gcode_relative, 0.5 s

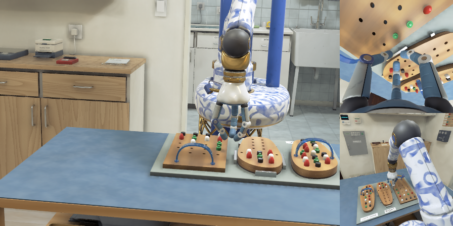R 552 10 877, 1 0 -100, -38 93 0, 21, tips 0 -18 146, 16 9 146, -16 9 146. Base. Camera 1938 19 1269, -96 -13 -24, -14 99 3

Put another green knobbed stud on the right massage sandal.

G91 G1 X-17.0 Y-25.4 Z-11.5 A-0.1 B0.1 C-8.7 S21.3
